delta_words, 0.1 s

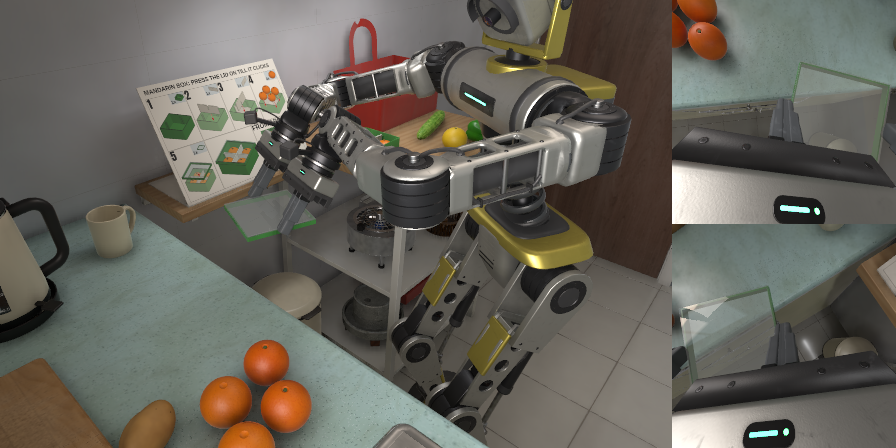R -167 477 923, -52 82 -25, -46 -3 89, 0. L -93 478 786, -48 82 -31, -50 3 87, 0. Base. Camera 632, 0 51 86, 100 0 0

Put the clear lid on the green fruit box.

R right 6 up 1 near 8 tipnear 1 ccw 1 tipright 1 open 1 L left 1 up 2 away 8 tipaway 1 cw 1 tipleft 1 B452498556
